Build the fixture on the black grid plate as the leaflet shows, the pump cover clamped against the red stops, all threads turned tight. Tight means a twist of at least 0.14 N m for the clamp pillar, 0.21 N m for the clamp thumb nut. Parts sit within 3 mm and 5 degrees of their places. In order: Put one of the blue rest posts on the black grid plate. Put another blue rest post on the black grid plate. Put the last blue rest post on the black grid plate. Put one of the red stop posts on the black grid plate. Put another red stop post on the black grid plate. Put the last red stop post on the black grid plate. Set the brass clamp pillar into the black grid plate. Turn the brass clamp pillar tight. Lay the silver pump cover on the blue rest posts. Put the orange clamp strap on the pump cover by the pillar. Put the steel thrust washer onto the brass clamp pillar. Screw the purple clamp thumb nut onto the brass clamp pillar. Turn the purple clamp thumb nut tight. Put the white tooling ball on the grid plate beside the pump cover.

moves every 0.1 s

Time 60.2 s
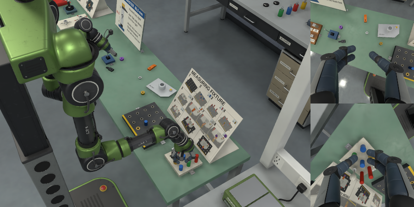C547 R534818460500600500401500512021t500481645i512518646m488518646e440754423 L441765601529585543573509432032t500525646i512476647m488476646e387754515

L485490524472461499500
L486490523472462502500
L486491522472462505500
L487491521473464507500
L488492520475465509500
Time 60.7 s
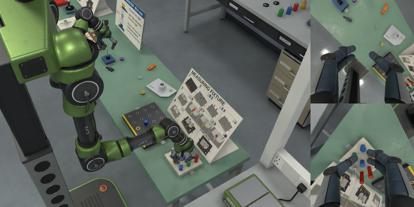C547 R534818460500600500401500512021t500481645i512518646m488518646e440754423 L435763610511598518597494476032t500525646i512476647m488476646e392753532

L490492518480470508500
L492494514486475506500
L494495508492484504500
L496497503497491502500
hold
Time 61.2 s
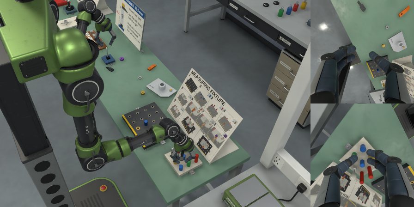C547 R534818460500600500401500512021t500481645i512518646m488518646e440754423 L432761615500600500600500508032t500525646i512476647m488476646e395751543

hold
hold
L500499499500500500500
hold
hold
hold
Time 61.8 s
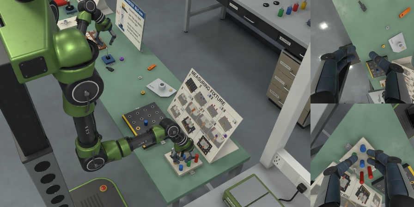C547 R534818460500600500401500512021t500481645i512518646m488518646e440754423 L432761615500600500600500509032t500525646i512476647m488476646e395751543

hold
R500500498
hold
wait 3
R499509499
R499519499
